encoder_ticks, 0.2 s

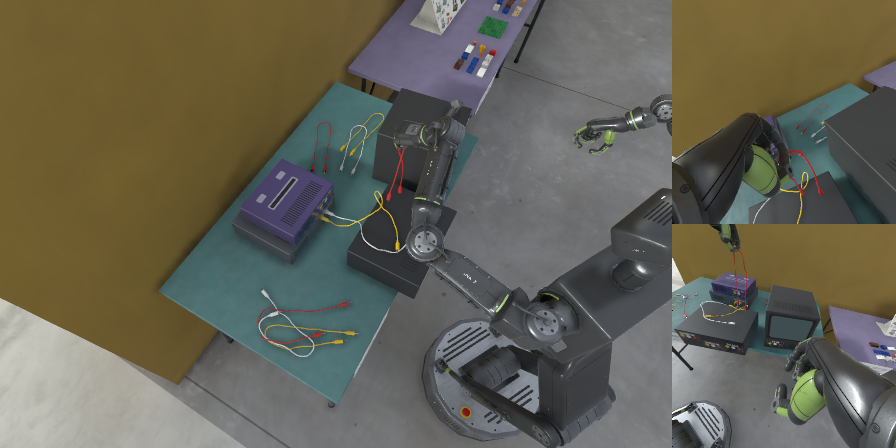R joints 125 89 -99 108 119 -76 11, 383 -335 413, -16 40 -90, 94 35 -1, 11, tips 17 29 106, 18 65 108, 6 43 74, -10 40 66, -22 39 60. L joints 98 25 -70 72 52 -88 76, 666 148 448, 22 -20 -96, -86 -50 -10, 0, tips 19 -40 106, 20 -49 107, 6 -45 63, -11 -43 56, -22 -42 51. Torso joints 454. Base. Camera 32 756 1391, 44 -25 -86, -49 -87 0
3466,3064,922,3281,3402,1188,2175,11,17,29,106,18,65,108,6,43,74,-10,40,66,-22,39,60,3161,2330,1255,2870,2634,1042,2909,0,19,-40,106,20,-49,107,6,-45,63,-11,-43,56,-22,-42,51,454,0,0,2048

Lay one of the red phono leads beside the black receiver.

3466,3064,922,3280,3403,1187,2175,11,18,29,107,18,65,108,6,44,74,-10,40,66,-21,39,60,3126,2362,1234,2956,2632,1035,2966,0,20,-57,95,23,-34,94,6,-44,63,-11,-43,56,-21,-41,51,454,0,0,2048
